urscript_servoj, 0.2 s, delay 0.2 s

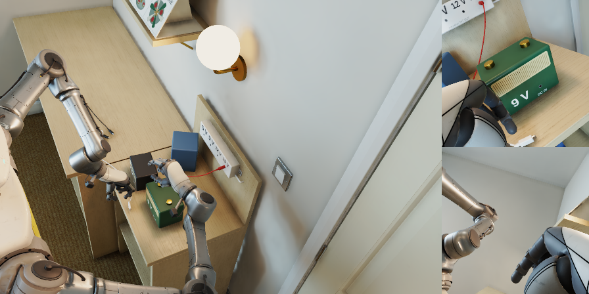R joints 58 36 -76 88 -2 40 78, 538 111 1032, -29 78 -56, 7 60 80, 15, tips 15 29 134, 16 74 136, 7 47 80, -11 43 71. L joints 70 68 -102 132 -162 49 -78, 443 191 829, -4 -18 -98, -98 22 0, 11, tips 17 -32 123, 18 -71 124, 7 -47 80, -11 -43 71. Torso joints 749. Base. Camera 124 -706 2153, 45 52 -73, 83 -54 13
servoj([1.0117, 0.6355, -1.3232, 1.5390, -0.0366, 0.6979, 1.3606]) # right
rq_move(217) # right
set_thumb([0.015, 0.029, 0.134]) # right
set_index([0.016, 0.074, 0.136]) # right
set_middle([0.007, 0.047, 0.080]) # right
set_ring([-0.011, 0.043, 0.071]) # right
servoj([1.2226, 1.1814, -1.7848, 2.2952, -2.8190, 0.8512, -1.3590]) # left
rq_move(229) # left
set_thumb([0.017, -0.032, 0.123]) # left
set_index([0.018, -0.071, 0.124]) # left
set_middle([0.007, -0.047, 0.080]) # left
set_ring([-0.011, -0.043, 0.071]) # left
set_torso([0.749])
set_base([0.000, 0.000, 0.0000])

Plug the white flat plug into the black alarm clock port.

servoj([1.0117, 0.6358, -1.3229, 1.5405, -0.0368, 0.6966, 1.3608]) # right
rq_move(218) # right
set_thumb([0.015, 0.029, 0.135]) # right
set_index([0.017, 0.074, 0.135]) # right
servoj([1.2350, 1.1370, -1.8181, 2.2903, -2.8403, 0.8854, -1.4260]) # left
set_thumb([0.016, -0.031, 0.123]) # left
set_index([0.018, -0.070, 0.124]) # left
set_base([0.000, 0.000, 0.0001])
